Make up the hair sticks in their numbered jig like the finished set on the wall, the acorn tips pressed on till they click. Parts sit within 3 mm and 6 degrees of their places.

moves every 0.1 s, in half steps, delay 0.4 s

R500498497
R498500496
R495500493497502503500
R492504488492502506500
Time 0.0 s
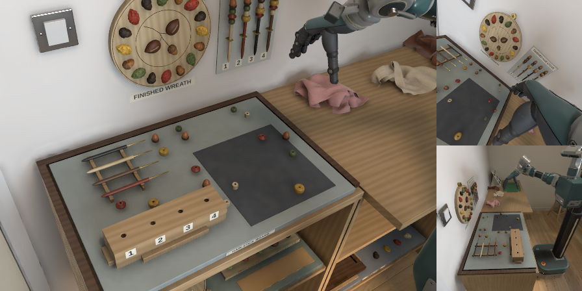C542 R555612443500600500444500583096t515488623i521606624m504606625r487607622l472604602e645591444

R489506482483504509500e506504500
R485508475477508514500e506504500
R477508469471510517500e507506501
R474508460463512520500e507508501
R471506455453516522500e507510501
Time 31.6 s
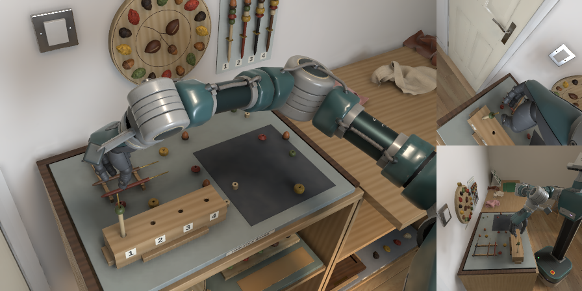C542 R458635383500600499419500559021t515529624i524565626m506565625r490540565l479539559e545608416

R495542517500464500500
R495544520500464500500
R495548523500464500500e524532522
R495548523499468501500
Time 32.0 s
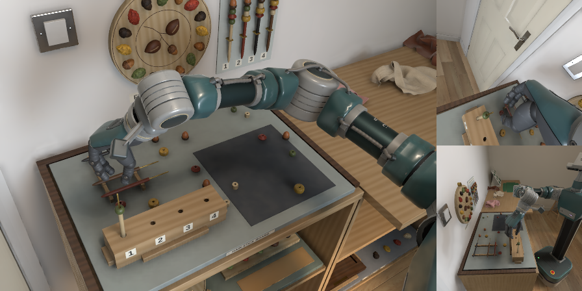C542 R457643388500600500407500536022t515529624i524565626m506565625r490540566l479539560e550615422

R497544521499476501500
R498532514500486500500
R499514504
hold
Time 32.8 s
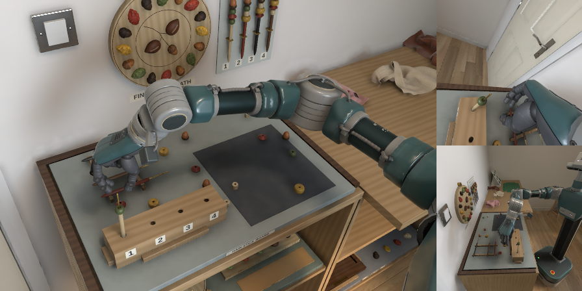C542 R456657395500600500400500505022t515529624i524565626m506565625r490540566l479539560e555625427

R501498499t500475502i496528502m499481476
Rt500468500i496533499m500478462
Rt500470497i493527496m501488459
Rm501499475
Ri496506498m501501487
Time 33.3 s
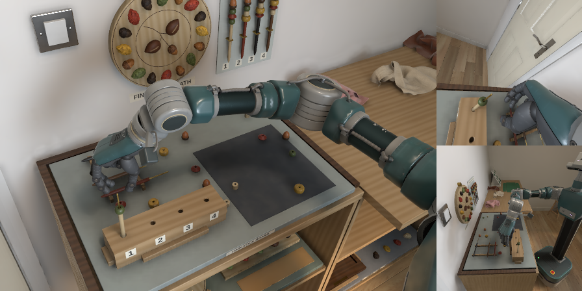C542 R456657395500600500400500506034t515518626i523579628m505556617r490540566l479539560e555625427

hold
hold
R501502499i500499500m500500499
R499512504500496500500t500505501i500495501
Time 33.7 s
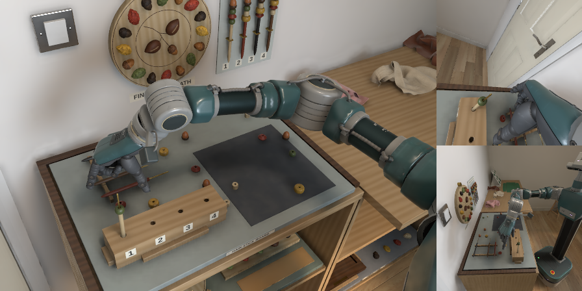C542 R456657395500600500400500506071t515489623i516605624m506544577r490540566l479539560e555625427

R496526513500490500500t500511501i500490501
R497534519500484500500t500513501i500490500
R497536521500480500500t500511498
R497534519500476500500t500510493i500492491
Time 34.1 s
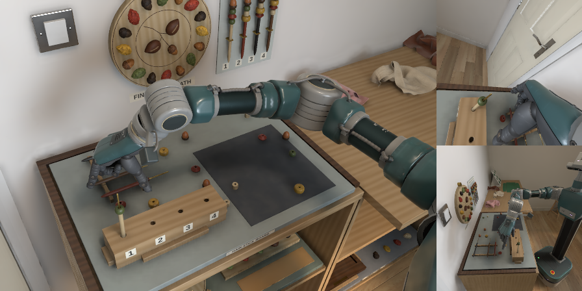C542 R455658395500600500400500505068t515489623i515601625m507544574r490540566l479539560e555625427

R495534517500474500500t500512486i500489484
R497530516501474501500t501511484i501489483
R498530514501474501500t501510488i501490489
R497528516499476501500t500505494i500495496
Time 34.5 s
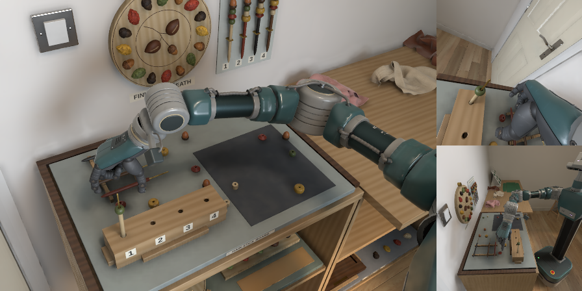C542 R455665400500600500400500491046t515505622i515589624m506544574r490540566l479539560e556630428

R497530516500476500500t500503498i500496499
R498530517500474500500t500502500i500499500
R498532517500474500500t500503500i500498500m500500499r500500499l500500499
R497532519500476500500t500501500i500498500m499500500r499500500l500499500
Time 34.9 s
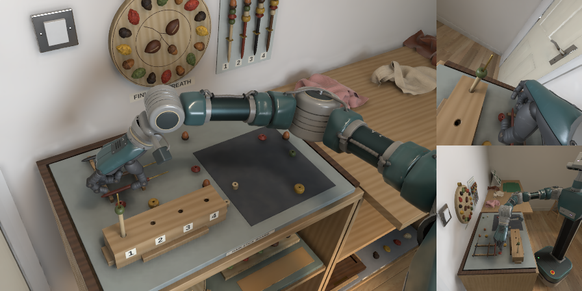C542 R454671404500600500404500473026t516518607i516575607m506544574r490540566l479539560e557634427

R497534519500478500500i500499500r499500500
R497530516501484501500t500502499i500497499m500500499r500500499l501500499
R498524514501492501500t500501500i500500501m501500500r501500500l501500500
R500514508t500501500i500498500
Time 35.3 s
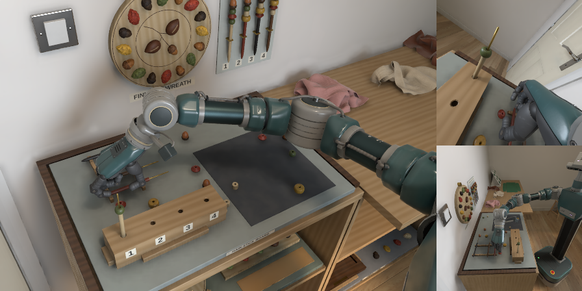C542 R453678408500600499410500457023t516520606i517573607m506544574r490540566l478539559e555638425

R501504501500498500500t501501500i500500501m500500501r500500501l500500501
hold
Ri500501500
R500502497
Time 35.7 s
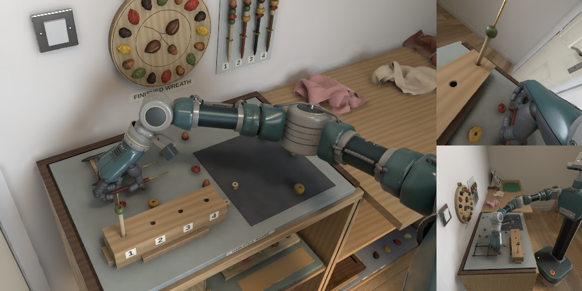C542 R452683411500600500413499450021t516521606i517571608m507544574r490540566l479539559e554641424

R497514492
R496530486
R498536487e497512494
R501532493t500502500i500497500
R501520499t500504500i500495500
